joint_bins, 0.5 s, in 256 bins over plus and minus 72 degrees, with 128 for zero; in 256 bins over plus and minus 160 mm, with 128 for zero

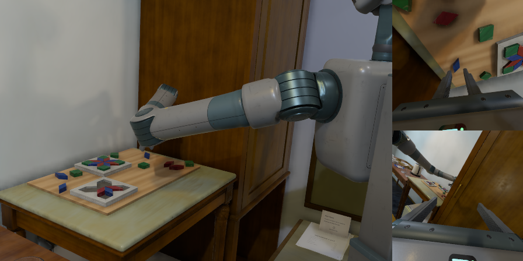R joints 10 36 29 128 -65 80 -53, 457 -270 304, 35 93 -7, 88 -30 37, 128. L joints 59 48 -52 84 48 -86 53, 753 467 56, 37 20 -91, -46 89 1, 37. Torso joints 752. Base. Camera -722 767 509, 92 -32 -24, -31 -95 6

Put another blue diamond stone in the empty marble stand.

128 128 128 128 128 128 128 255 127 127 128 126 128 130 127 73 128 128 128 128
